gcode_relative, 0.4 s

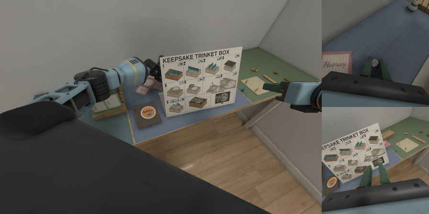R 555 -175 287, 75 34 -57, 42 -91 0, 20. L 773 268 20, 66 -17 -73, -25 -97 0, 19. Base. Head 25 53. Camera 167 31 534, 55 25 -80, 42 -91 0

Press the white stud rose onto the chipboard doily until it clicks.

T2 G91 G1 X0.0 Y0.0 Z6.0 A0.0 B0.0 C0.0 S0.5
